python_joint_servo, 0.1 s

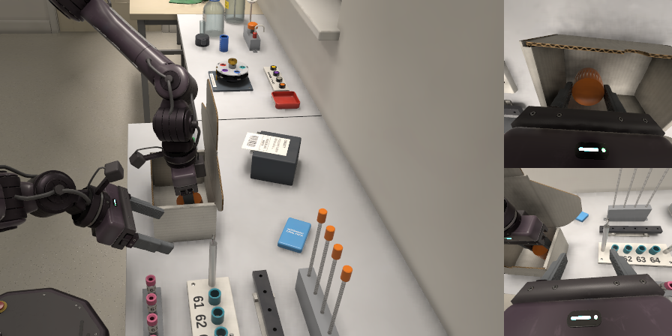R joints 5 57 -72 105 38 -27 -129, 428 -218 140, 81 11 -57, 14 -99 0, 82. L joints 45 -6 -72 38 -49 -44 108, 495 -56 56, 14 0 -99, 0 100 0, 58. Torso joints 945. Base. Camera 427 -865 776, 19 77 -60, 98 -19 7
right.servo_j([0.088, 0.999, -1.264, 1.836, 0.655, -0.470, -2.257])
right.gripper.move(0.082)
left.servo_j([0.782, -0.106, -1.265, 0.672, -0.860, -0.774, 1.893])
left.gripper.move(0.058)
torso.move(0.945)
base.move(0.000, 0.000, 0.000)

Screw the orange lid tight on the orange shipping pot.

left.servo_j([0.781, -0.110, -1.267, 0.662, -0.853, -0.770, 1.886])
left.gripper.move(0.048)
